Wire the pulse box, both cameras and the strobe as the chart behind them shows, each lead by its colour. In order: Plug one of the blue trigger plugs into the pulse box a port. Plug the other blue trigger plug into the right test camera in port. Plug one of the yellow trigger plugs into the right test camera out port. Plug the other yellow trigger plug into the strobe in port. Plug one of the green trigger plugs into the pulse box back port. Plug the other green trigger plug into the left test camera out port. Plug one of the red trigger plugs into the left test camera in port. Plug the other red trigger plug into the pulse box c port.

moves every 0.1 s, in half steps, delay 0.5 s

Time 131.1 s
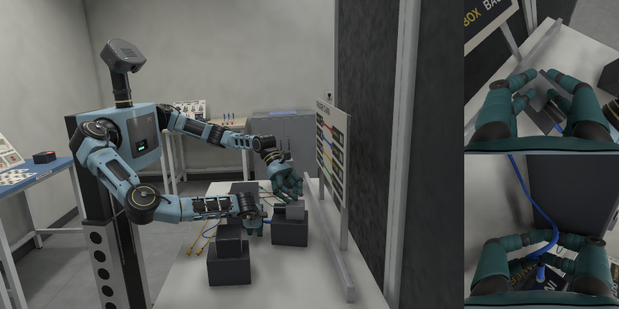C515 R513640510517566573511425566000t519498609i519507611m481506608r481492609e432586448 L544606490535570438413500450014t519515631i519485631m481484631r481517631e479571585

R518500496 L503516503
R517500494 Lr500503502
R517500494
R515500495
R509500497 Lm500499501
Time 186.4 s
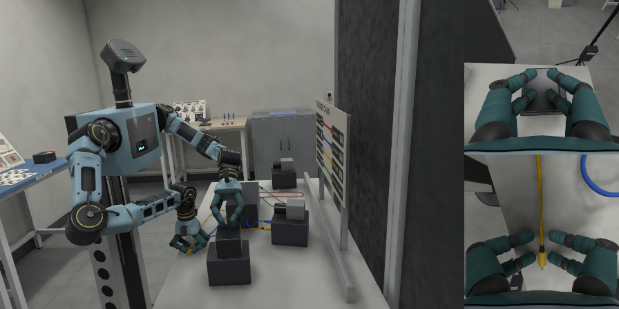C515 R454650485501600502599500484016t519484609i519516609m481516609r481484608e400589429 L491604449496560420400500505014t519515631i519485631m481485631r481515631e469577565

Rt500505500i500495500m500496501r500504501
Rt500505500i500495500m500501501r500499501
Rt500505500i500495500
Rt500505500i500495500
Rt500505500i500495500
Rt500501499i500499499
Rt500505496i500492494m500493496r500507496
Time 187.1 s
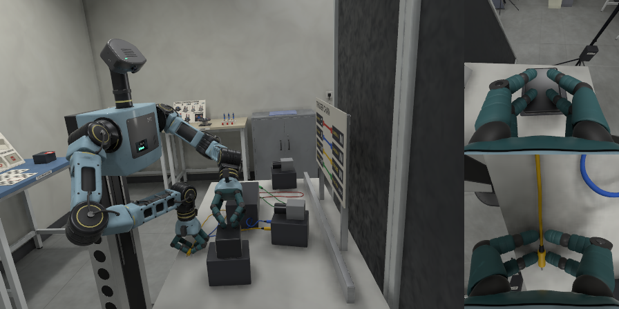C515 R454650485501600502599500484004t519490609i519511609m481512609r481488609e400589429 L491604449496560420400500505014t519515631i519485631m481485631r481515631e469577565

Rt500509492i500486488m500486490r500514490
Rt500512489i500482484m500483486r500517486
R498500501m500484487r500516487
Rm500485488r500515488
hold
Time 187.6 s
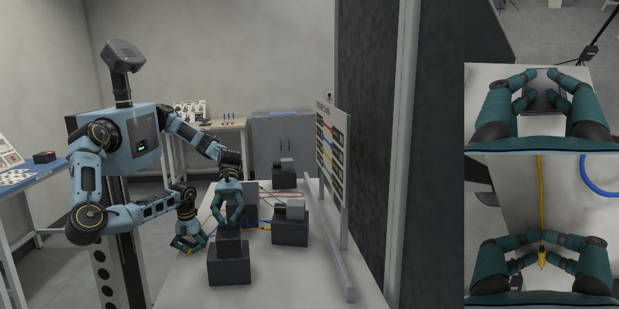C515 R454650485501600503599500484000t519494610i519508610m481513609r481487609e400589429 L491604449496560420400500505014t519515631i519485631m481485631r481515631e469577565

Rt500510491i500484486m500486489r500514489
Rt500509493i500487489m500489492r500512492
Rt500507495i500490492m500492495r500509495 Lm500501500
Rt500505497i500492495m500494497r500506497
Rt500503498i500495497m500497499r500503498
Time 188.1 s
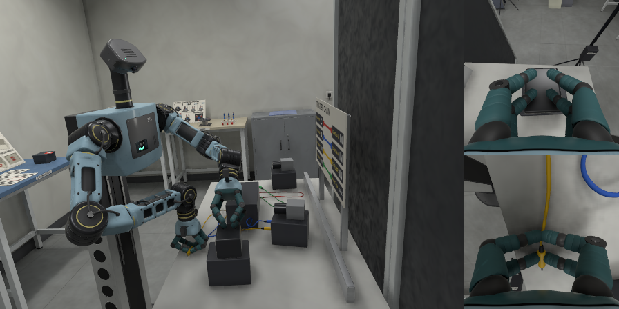C515 R454650485501600503599500484000t519495609i519506609m481510607r481490607e400589429 L491604449496560420400500505014t519515631i519485631m481485631r481515631e469577565

Lm500501499
R500502500500498500500t500501498i500497497m500498499r500503498
R500502500503498501500t500496499i500502499m500501500r500501500
Rt500493500i500506500m500503501r500499501 L499510503m500501500
Rt500493500i500507500r500498501
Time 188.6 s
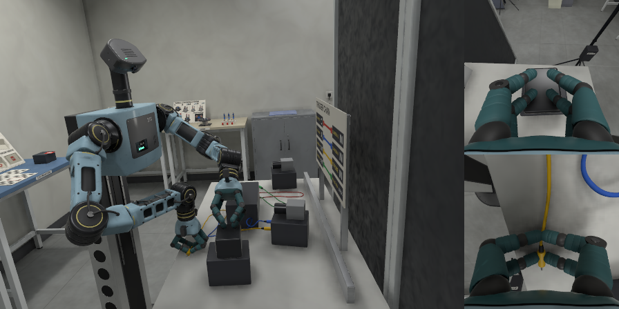C515 R453650485501600502599500484000t519494609i519507609m481510608r481489608e400589429 L491604449496560420400500505014t519515631i519485631m481485631r481515631e469577565

Rm500502501
Rt500498500i500503500r500498501 Lr500503502
Ri500501500 L499512503
Rt500501500i500499500m500502501
Rt500505500i500495500m500501501r500499501 Lm500500501
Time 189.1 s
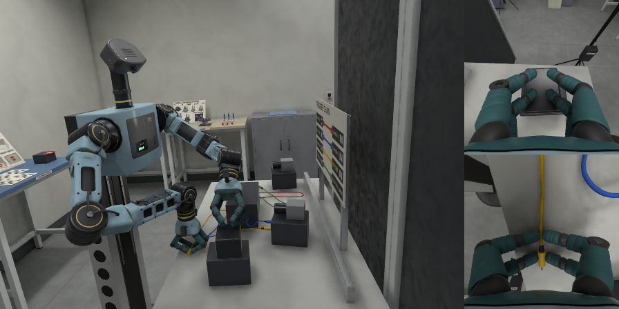C515 R454650485500600503599500484004t519489609i519510609m481513608r481488608e400589429 L491604448496560420400500505014t519515631i519485631m481485631r481514631e469577565

L501512502r500504502
Rt500505500i500495500
Rt500505500i500495500
Rt500505500i500495500 Lr500505501
Rt500505500i500495500
